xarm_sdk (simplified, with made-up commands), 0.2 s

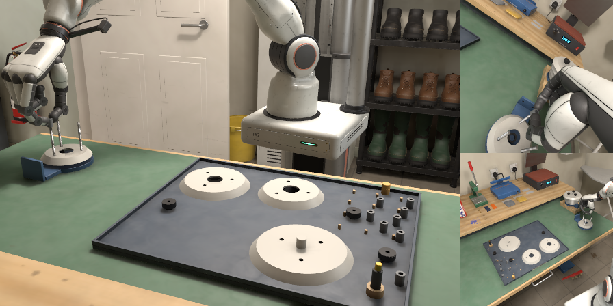R 676 -325 933, 3 5 -100, 100 8 3, 0, tips 24 50 155, 26 79 157, 9 63 92, -14 60 82, -31 58 74. Base. Camera 1359 528 1263, -81 -46 -36, -50 87 0
arm.set_servo_cartesian([676.3, -325.2, 933.2, 178.2, -2.9, 94.8])
arm.set_gripper_position(0)
arm.move_thumb(24.3, 50.3, 154.5)
arm.move_index(25.9, 79.4, 156.6)
arm.move_middle(9.4, 63.4, 91.7)
arm.move_ring(-14.3, 60.1, 81.6)
arm.move_little(-30.7, 58.4, 74.2)
base.move(0.0, 0.0, 0.0)

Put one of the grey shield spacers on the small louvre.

arm.set_servo_cartesian([676.4, -324.9, 928.7, 178.3, -3.0, 94.8])
arm.set_gripper_position(2)
arm.move_thumb(24.4, 52.6, 152.9)
arm.move_index(26.2, 75.7, 154.8)
arm.move_middle(9.4, 63.0, 91.8)
arm.move_ring(-14.4, 60.4, 81.1)
arm.move_little(-29.9, 58.0, 74.7)
